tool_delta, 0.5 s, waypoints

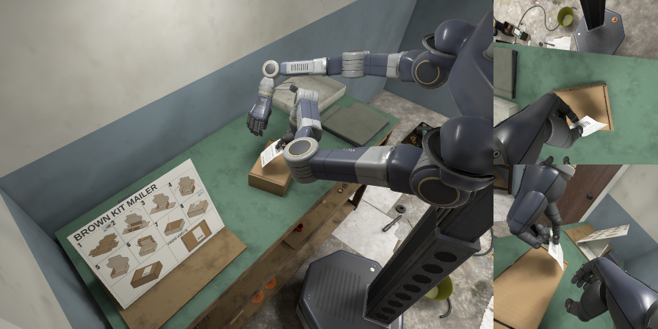R 57 813 932, 0 100 0, -43 0 -90, 30, tips 15 25 124, 21 69 125, 4 70 125, -12 70 121, -27 72 109. L 117 808 826, -72 69 5, -69 -71 -14, 0, tips 16 -41 123, 17 -53 124, 7 -45 66, -10 -41 59, -22 -40 53. Base. Camera 1840, -1 74 67, 100 1 0

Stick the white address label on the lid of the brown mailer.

R497502506501500499501t500500500i500500500m500499500r500500500l500500500 L454471495505469525501t501497499i501503499m500500500r500500500l501500501 B500500500
